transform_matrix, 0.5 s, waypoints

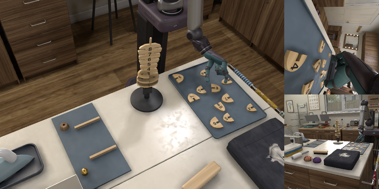R 551 -70 946, 66 -46 -58, 59 81 2, 42, tips 15 7 124, 15 86 126, 6 43 75, -10 40 66, -22 39 60. Base. Camera 1198 -876 1950, -56 35 -75, 51 86 1
matrix: -0.463 0.586 0.665 0.551 0.359 0.810 -0.464 -0.070 -0.811 0.024 -0.585 0.946; gripper: 0.042; thumb: 0.015 0.007 0.124; index: 0.015 0.086 0.126; middle: 0.006 0.043 0.075; ring: -0.010 0.040 0.066; little: -0.022 0.039 0.060
base: 0.000 0.000 0.000

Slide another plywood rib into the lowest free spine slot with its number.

matrix: -0.123 0.967 0.222 0.551 0.573 0.252 -0.780 -0.069 -0.811 0.031 -0.585 0.944; thumb: 0.015 0.008 0.124; little: -0.021 0.040 0.059
